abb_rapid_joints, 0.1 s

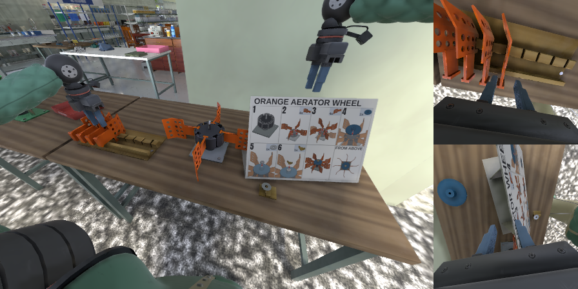R joints 125 38 -109 102 -57 94 -46, 709 -146 298, -14 -4 -99, -96 -25 15, 40. L joints 128 100 -112 119 91 -106 19, 499 657 136, 0 0 -100, -1 -100 0, 36. Torso joints 509. Base. Camera 139 28 476, 72 21 -66, 28 -96 0
T_ROB_R: MoveAbsJ [125.2,38.4,-109.3,102.0,-57.2,94.3,-45.8], vmax, fine, tool0;
T_ROB_R: g_MoveTo 39.8;
T_ROB_L: MoveAbsJ [128.0,100.3,-112.5,118.6,91.4,-106.1,19.2], vmax, fine, tool0;
T_ROB_L: g_MoveTo 36.0;
Set_torso [509.2];
Set_base [0.0,0.0,0.0];

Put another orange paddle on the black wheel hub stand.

T_ROB_L: MoveAbsJ [127.1,100.9,-112.6,118.4,90.4,-105.5,19.2], vmax, fine, tool0;
Set_base [0.1,-0.1,0.0];
